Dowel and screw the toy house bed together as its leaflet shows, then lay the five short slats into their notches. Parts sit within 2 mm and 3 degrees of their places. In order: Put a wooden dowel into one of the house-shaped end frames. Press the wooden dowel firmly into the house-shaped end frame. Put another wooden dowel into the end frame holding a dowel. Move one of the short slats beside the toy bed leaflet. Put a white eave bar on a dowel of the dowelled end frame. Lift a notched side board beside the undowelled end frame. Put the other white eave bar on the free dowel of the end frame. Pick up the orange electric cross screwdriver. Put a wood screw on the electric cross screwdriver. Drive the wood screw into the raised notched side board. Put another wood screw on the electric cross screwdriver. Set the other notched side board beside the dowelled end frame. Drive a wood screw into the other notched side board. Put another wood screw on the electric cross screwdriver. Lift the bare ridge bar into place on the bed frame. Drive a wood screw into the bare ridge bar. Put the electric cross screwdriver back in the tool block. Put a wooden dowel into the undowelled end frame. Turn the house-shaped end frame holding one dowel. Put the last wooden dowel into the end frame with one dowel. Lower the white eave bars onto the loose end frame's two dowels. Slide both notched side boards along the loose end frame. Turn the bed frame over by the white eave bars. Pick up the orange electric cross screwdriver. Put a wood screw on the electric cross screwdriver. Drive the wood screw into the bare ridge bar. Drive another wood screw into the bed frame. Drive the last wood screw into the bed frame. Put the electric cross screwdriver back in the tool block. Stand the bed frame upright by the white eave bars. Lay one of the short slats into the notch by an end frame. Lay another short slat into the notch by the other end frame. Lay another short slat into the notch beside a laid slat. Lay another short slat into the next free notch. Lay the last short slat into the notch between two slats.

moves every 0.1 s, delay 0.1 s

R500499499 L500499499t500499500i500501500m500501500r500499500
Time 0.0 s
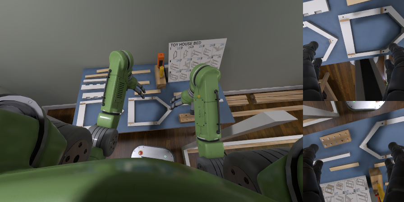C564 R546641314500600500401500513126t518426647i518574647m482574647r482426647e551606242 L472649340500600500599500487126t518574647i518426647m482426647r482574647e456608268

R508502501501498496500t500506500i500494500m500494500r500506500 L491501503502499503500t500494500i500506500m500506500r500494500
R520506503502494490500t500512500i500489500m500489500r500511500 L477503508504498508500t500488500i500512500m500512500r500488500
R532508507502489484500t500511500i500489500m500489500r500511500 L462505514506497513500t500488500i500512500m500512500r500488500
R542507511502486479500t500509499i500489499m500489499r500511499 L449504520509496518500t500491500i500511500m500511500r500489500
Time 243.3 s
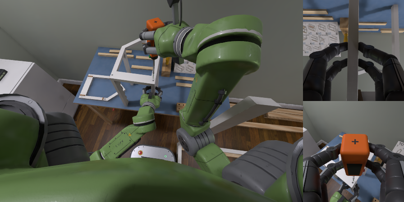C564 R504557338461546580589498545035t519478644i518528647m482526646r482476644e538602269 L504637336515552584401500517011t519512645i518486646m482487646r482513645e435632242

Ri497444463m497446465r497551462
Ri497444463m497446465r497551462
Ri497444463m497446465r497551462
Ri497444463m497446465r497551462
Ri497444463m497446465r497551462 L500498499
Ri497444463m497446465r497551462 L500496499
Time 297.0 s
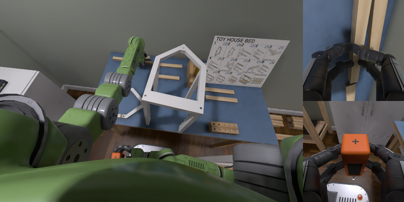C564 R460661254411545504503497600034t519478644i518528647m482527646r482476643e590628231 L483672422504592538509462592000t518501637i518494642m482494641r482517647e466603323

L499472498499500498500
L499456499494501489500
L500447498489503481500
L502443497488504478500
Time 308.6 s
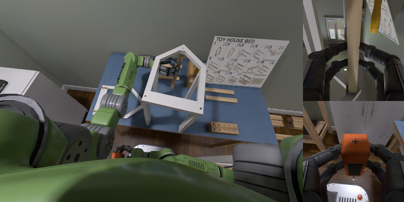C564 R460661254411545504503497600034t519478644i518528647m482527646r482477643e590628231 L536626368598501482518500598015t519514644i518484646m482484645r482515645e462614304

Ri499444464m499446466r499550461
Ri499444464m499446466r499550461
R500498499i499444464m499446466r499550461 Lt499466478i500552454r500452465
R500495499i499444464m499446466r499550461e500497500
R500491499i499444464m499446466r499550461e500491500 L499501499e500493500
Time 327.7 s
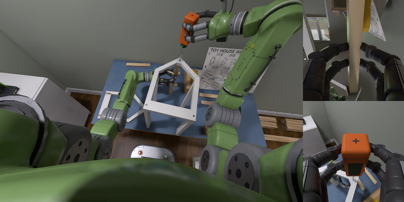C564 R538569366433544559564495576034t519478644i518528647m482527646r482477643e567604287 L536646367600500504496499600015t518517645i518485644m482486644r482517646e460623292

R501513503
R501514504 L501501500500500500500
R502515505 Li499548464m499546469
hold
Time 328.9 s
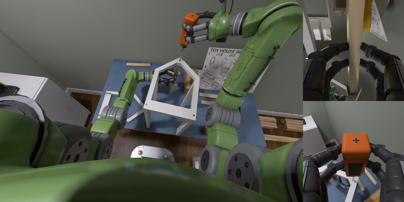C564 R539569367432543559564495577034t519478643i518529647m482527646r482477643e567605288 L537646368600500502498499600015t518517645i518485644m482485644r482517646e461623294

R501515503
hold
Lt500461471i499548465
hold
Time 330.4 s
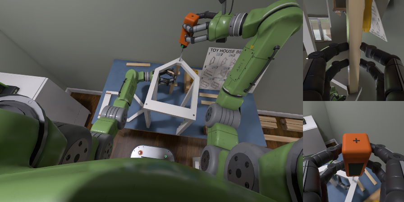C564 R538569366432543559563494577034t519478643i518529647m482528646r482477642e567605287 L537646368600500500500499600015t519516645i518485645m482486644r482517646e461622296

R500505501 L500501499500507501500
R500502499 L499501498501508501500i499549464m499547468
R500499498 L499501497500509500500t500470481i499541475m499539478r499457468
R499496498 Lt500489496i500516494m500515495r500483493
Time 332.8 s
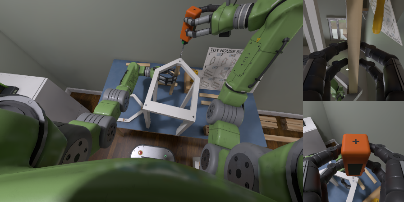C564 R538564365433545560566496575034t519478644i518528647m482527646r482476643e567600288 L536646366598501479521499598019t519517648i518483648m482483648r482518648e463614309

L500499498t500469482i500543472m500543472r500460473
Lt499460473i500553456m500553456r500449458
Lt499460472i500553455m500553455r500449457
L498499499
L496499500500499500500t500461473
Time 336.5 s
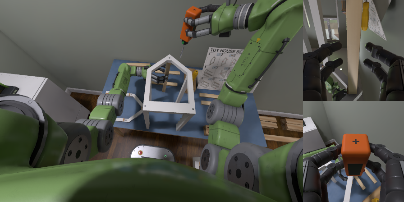C564 R538564365433545560566496575034t519478644i518528647m482527646r482477643e567600288 L524646372600501491509499600042t518529647i518471646m482470647r482529647e457617306

R500468489497506505500 L473498501e489495506
R503458477495511508500e502488504 L467498501e487494506
R509460469493516511500 L470499500
R521482475493521510500e503495480 L482499499e494498505
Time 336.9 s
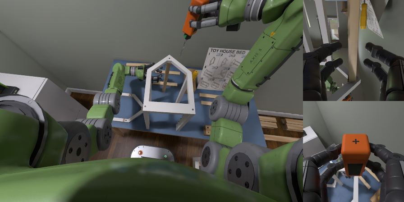C564 R540549357439542567576510564034t519478644i518528647m482527646r482477643e569595288 L512647373600501491509499600042t518529647i518471646m482470647r482529647e452616307

R533511489494524508500 L494498499e497498504
R536534506496521505500 Le500497504
R532545518497517502500
R527550525498513500500 L501500500
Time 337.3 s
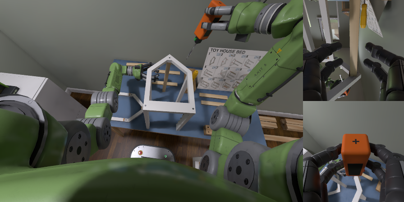C564 R553557358456542580590520539034t519478644i518528647m482527646r482477643e569600282 L510646374600501491509499600042t518529647i518471646m482470647r482529647e451615308

R523551527499511498500
R521551527500511496500
R519550526501510496500
R518550527501509496500
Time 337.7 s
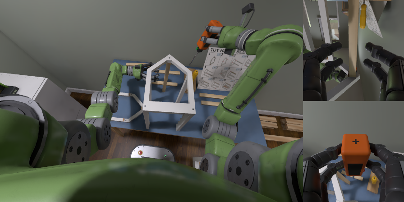C564 R565582371473544586596517522034t519478644i518528647m482527646r482477643e565617275 L510646373600501491509499600042t518529647i518471646m482470647r482529647e451615307

R517551529501508495500
R515552531500508494500
R513552531501507494500
R511550531501507493500
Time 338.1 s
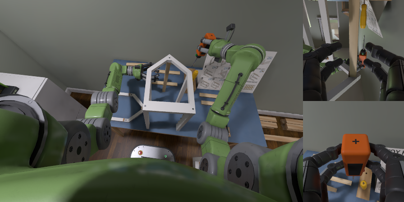C564 R571602384484546588599511512034t519478644i518528647m482527646r482477643e562623273 L510646373600501491509499600042t518529647i518471646m482470647r482529647e451615308

R509549529501507492500
R506545524502507492500
R504541518502506492500i500443462m500445464r500550465
R501533510501503494500
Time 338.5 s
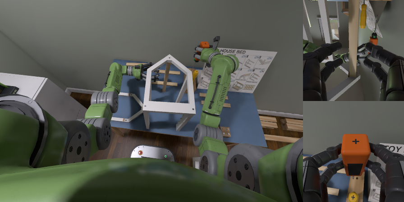C564 R576625396499545589600499501034t519478644i518528647m482527646r482477643e559628272 L510646373600501491509499600042t519529647i518471646m482470647r482529647e451615307

R500526503501502497500
R499515499
hold
hold
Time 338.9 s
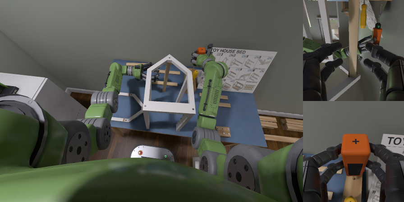C564 R576633398502545590600496500034t519478644i518528647m482527646r482477643e558630270 L510646373600501491509499600042t519529647i518471646m482470647r482529647e451615307

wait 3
R500498499
R501497499
hold
R500498499
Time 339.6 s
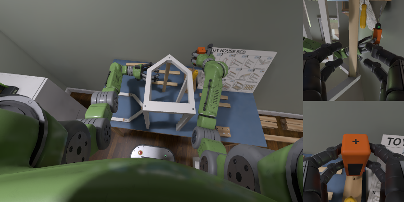C564 R576632398502545589600496500034t519478644i518528647m482527646r482477643e558630270 L510646373600501491509499600042t518529647i518471646m482470647r482529647e451615307

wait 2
R501502498
R502506497
R501508497
R500508498
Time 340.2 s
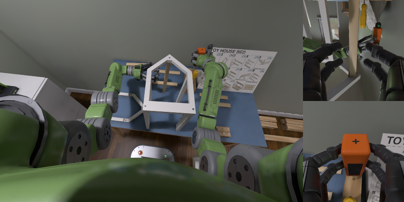C564 R577635398502545589600496500034t519478644i518528647m482527646r482477643e558630269 L510646373600501491509499600042t518529647i518471646m482470647r482529647e451615307

R500510499
R500513499
R500517498r500550464
R500520498
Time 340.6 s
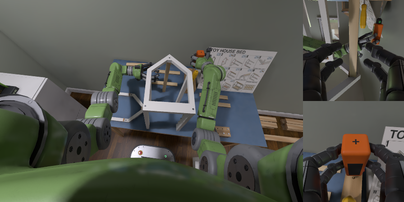C564 R577639398502544590600496500034t519478644i518528647m482527646r482477643e558631269 L510646373600501491509499600042t519529647i518471646m482470647r482529647e451615307

R500520498
R500518498
R499515498
R499509498
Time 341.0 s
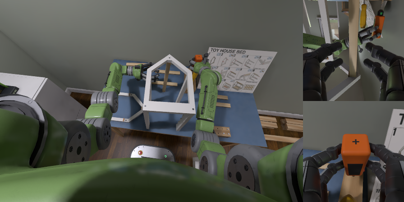C564 R577648398502544590600496500034t519478644i518528647m482527646r482477643e558633267 L510646373600501491509499600042t518529647i518471646m482470647r482529647e451615307

R499504498
hold
hold
hold
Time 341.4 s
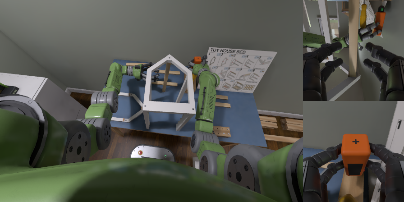C564 R577651398502544590600496500034t519478644i518528647m482527646r482477643e557633266 L510646373600501491509499600042t518529647i518471646m482470647r482529647e451615307

R500499498t500519492i500466487m500468487r500530486
Rt499500500i500499500m500499500r500501500
Rt500499500i500501500m500501500r500499500
Rt500499500i500501500m500501500r500499500
Rt500499500i500501500m500501500r500499500
Rt500498500i500501500m500501500r500499500
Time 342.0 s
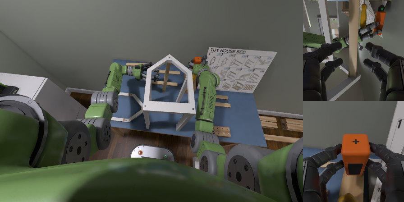C564 R577651398502544590600496500040t519476644i518531648m482530647r482474644e558633267 L510646373600501491509499600042t518529647i518471646m482470647r482529647e451615307

Rt500491501i500506499m500507499r500492501
Rt500489502r500491502
Rt500492502i500504499m500505500
Rm500501500
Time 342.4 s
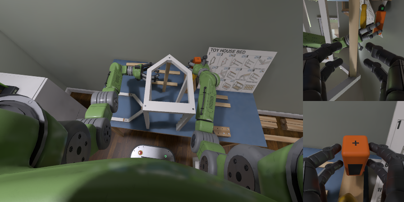C564 R577651398502544590600496500054t519466645i518536647m482536646r482467646e558633267 L510646373600501491509499600042t519529647i518471646m482470647r482529647e451615308

R500500499t500499501i500499500
hold
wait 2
R500494488 L490489500
R500488476 L480479501
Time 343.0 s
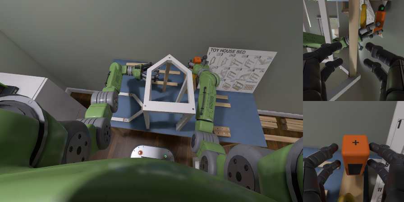C564 R577651397502545590600496500056t519464647i518536647m482536647r482465646e557633265 L510646373600501491509499600042t518529647i518471646m482470647r482529647e450615307

R499483467 L471470501
R500480463 L465464502
R503479463e496505475 L465464503
R508478466e497505480 L468467503e486483506
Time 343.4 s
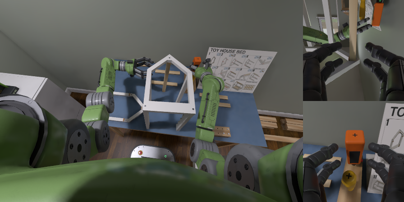C564 R577644383502544590600496500056t519464647i518536647m482536647r482465646e555635254 L497632375600501491509499600042t518529647i518471646m482471647r482529647e445612307

R516477470 L473471503e488485507
R522476473 L478476503e490489506
R525475475e501498496 L488487501e494493505
R526475476 L496495499
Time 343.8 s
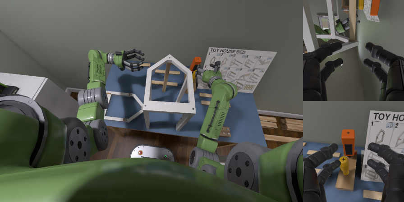C564 R584634371502544590600496500055t519464647i518536647m482536647r482465646e555636248 L486622377600501491509499600042t518529647i518471646m482471647r482529647e441607308

R526475478 L500499498
R526475478
R522478479
R517482482
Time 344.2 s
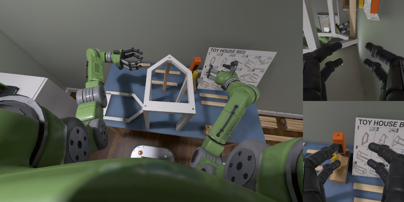C564 R595624361502544590600496500055t519464647i518536647m482536647r482465646e557634249 L485621377600501491509499600042t518529647i518471646m482471647r482529647e441607308

R510489489
hold
hold
hold
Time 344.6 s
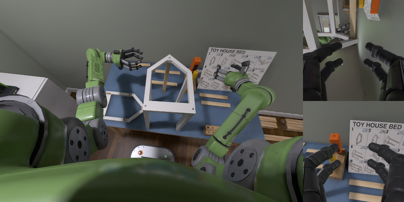C564 R598620358502544590600496500055t519464647i518536647m482536647r482465646e558634249 L485621377600501491509499600042t518529647i518471646m482471647r482529647e441607308

hold
hold
R501500498 L501499499
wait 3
B504500500
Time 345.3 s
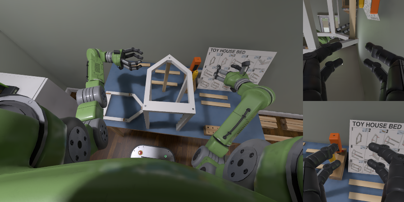C564 R598620357502545590600496500055t519464647i518536647m482536647r482465646e557634249 L486621377600501491509499600042t518529647i518471646m482471647r482529647e441607308

B513500500
B523500500
B527500500
B522500500
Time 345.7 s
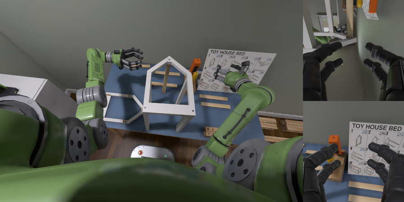C564 R598620358502544590600496500055t519464647i518536647m482536647r482465646e558634253 L486621378600501491509499600042t518529647i518471646m482471647r482529647e441607312

B511500500
hold
hold
hold
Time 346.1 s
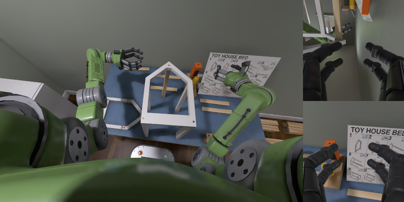C564 R598621356502545589600496500055t519464647i518536647m482536647r482465646e557633245 L485622375600501491509500600042t518529647i518471646m482471647r482529647e440607304

hold
hold
hold
hold
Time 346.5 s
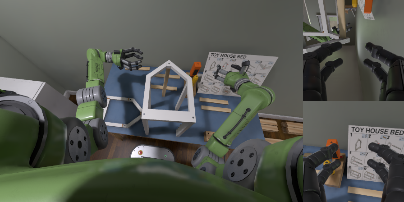C564 R598620358502545590600496500055t519464647i518536647m482536647r482465646e558634250 L486621377600501491509499600042t518529647i518471646m482471647r482529647e441607309

hold
hold
R500499497
R500503500e501504502 L500503500e500502503
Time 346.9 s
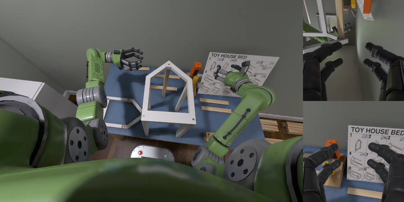C564 R598620357502544590600496500055t519464647i518536647m482536647r482465646e557634249 L486621377600501491509499600042t518529647i518471646m482471647r482529647e441607308

R500510501e501509502 L501510501e500508502
R500516501e501516501 L501516500e500516501
R500520499e500520500 L500519499e500520501
R500524498e499522499 L500524498e500522501
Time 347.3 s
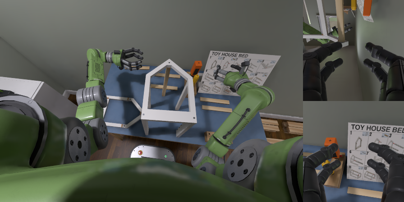C564 R598621358502545589600496500055t519464647i518536647m482536647r482465646e557635249 L486622377600501491509499600042t518529647i518471646m482471647r482529647e441608308

R500524498e499522499 L500525498e500522502
R500523499e500522500 L500523498e500522502
R500521499e501522501 L500521499e500521501
R500521499e501522501 L500520499e500521501
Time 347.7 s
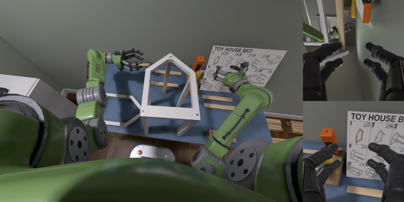C564 R598622358502545590600496500055t519464647i518536647m482536647r482465646e557634249 L486623377600501491509499600042t519529647i518471646m482471647r482529647e441607309

R500522499e500522501 L500522499e500522501
R500521499e501522501 L500522499e500522501
R500520499e501521501 L500520499e500522501
R500520499e501521501 L500520499e500521501
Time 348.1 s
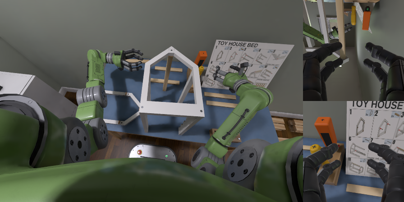C564 R598622358502545590600496500055t519464647i518536647m482536647r482465646e557635249 L486623377600501491509499600042t518529647i518471646m482471647r482529647e441608309

R500521499e500521501 L500521499e500521501
R500521499e501521501 L500520499e500521501
R500520499e501521501 L500519499e500521501
R500520499e501521501 L500520499e500521501
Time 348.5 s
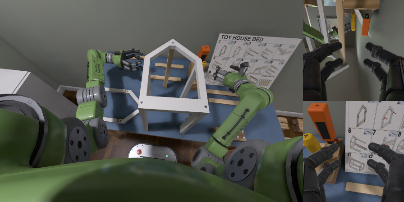C564 R598622358502545589600496500055t519464647i518536647m482536647r482465646e557634248 L486623377600501491509499600042t518529647i518471646m482471647r482529647e441607309

R500518499e501521502 L500518499e500520501
R500513499e503519504 L500513499e500518500
R500506499e502511503 L500507499e500511500
hold
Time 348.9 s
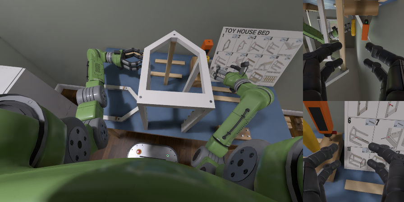C564 R598621358502544590600496500055t519464647i518536647m482536647r482465646e557634249 L486621377600501491509499600042t518529647i518471646m482471647r482529647e441607309

L500499498
hold
hold
hold
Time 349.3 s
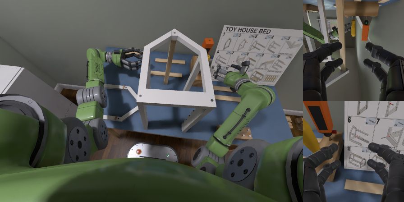C564 R598620358502544590600496500055t519464647i518536647m482536647r482465646e558634249 L486621377600501491509499600042t518529647i518471646m482471647r482529647e441607309

L498497504493500504500t500506500i500495500m500495500r500505500
L495494509486500508500t500511500i500489500m500489500r500511500
L493493513480500511500t500516500i500484500m500484500r500516500
L492494515476499513500t500518500i500482500m500482500r500518500
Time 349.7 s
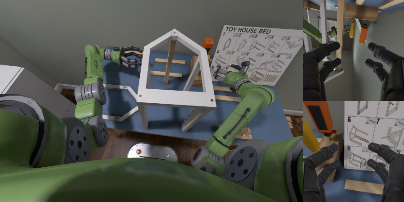C564 R598620358502545590600496500055t519464647i518536647m482536647r482465646e558634249 L484620380599507490509514599056t519536647i518465646m482464647r482535647e440604311

L492494515475498515500t500514500i500485500m500485499r500515500
L493495515474497516500e497477519
L494496514474495516500e498478518
Re501499501 L494497514475494516500e499481516
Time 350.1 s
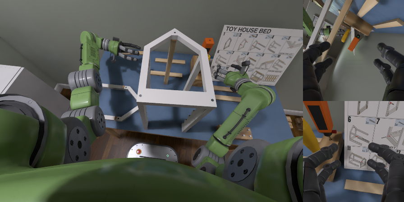C564 R598620358502545589600496500055t519464647i518536647m482536647r482465646e558633249 L481618387596524487499551586088t519552647i518448647m482448646r482552647e438593319

L494497513476492517500e500482515
Re500499500 L494499513476491517500e501485514
Re500498500 L494500512477490517500e502486514
L495501511477489517500
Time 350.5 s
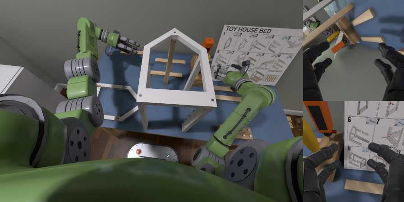C564 R598620358502545590600496500055t519464647i518536647m482536647r482465646e558633249 L478618393588545485471577556090t519553647i518447646m482447646r482553647e438584327

Re500499500 L495501511478487517500e504484511
Re500498500 L495502510479486518500e505488510
L496503509480485518500
L497503509481484517500
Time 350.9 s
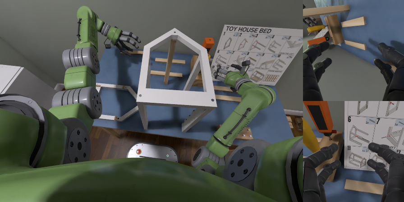C564 R598620357502545589600496500055t519464647i518536647m482536647r482465646e557632249 L475620398579559485445580525090t519553647i518447646m482447646r482553647e439579331

L496504509483483517500
Re501499501 L497504508484481518500e508494505
Re500498501 L498505507484480518500e510498503
L497507506485479517500
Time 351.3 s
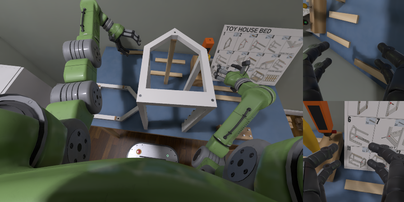C564 R598620357502545590600496500055t519464647i518536647m482536647r482465646e557632249 L474623402565574486424564488090t519553647i518447646m482447646r482553647e442573334

L498507506487478517500
L498507505489478517500
L498508504490477517500
L499508503491476516500
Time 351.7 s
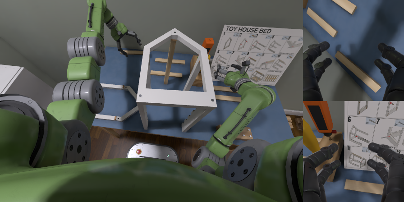C564 R598620357502545590600496500055t519464647i518536647m482536647r482465646e557632248 L472627405547588490423535447090t519553647i518447646m482447646r482553647e448571335

L500509503493475516500
L500510502494475516500
L500511501495474515500
L500511501497473515500
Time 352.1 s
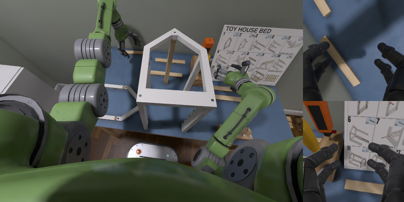C564 R598620357502545590600496500055t519464647i518536647m482536647r482465646e557632248 L471632407528596495443512418090t519553647i518447646m482447646r482553647e453572333

Re501499501 L500512501499473514500e514514493
L500512500501474513500
L501512499502475512500
R500499499 L501511498502478511500
